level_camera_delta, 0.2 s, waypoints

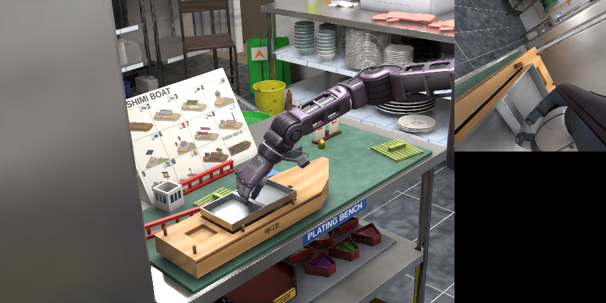R -1 758 1352, -24 95 22, -73 -2 -68, 2, tips 14 28 104, 14 47 106, 5 38 52, -9 36 47, -18 35 43. Base. Camera 1673, -3 42 91, 100 7 0

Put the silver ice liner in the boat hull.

R500504499500500500498t502517494i503482492m500500500r500500500l500500500
